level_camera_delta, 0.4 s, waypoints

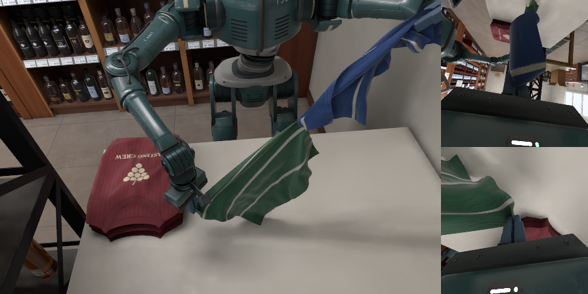R -124 776 492, 4 100 1, -60 3 -80, 3. L 353 313 584, -80 60 -3, 2 -3 -100, 3. Base. Camera 1678, -4 73 68, 100 6 0

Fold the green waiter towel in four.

R492510502499501505497 L495510500499500504497 B500500500
